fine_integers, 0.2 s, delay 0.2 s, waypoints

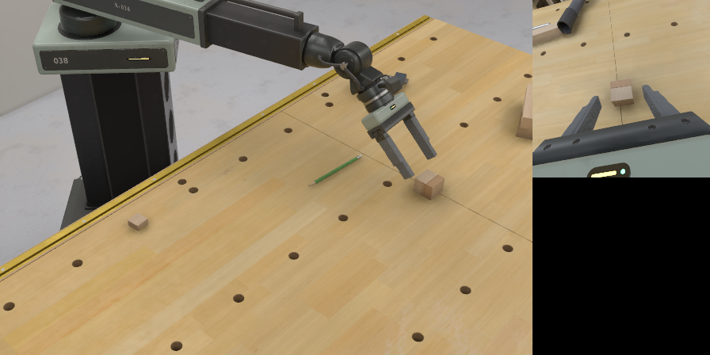R 568 764 62, 48 53 -70, 74 -67 0, 78. Camera 1838 432 1058, -78 1 -63, 2 100 -1
56832,76433,6159,-24109,-10681,-10181,7790

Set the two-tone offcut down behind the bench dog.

57359,76985,5469,-24112,-10768,-10036,7790
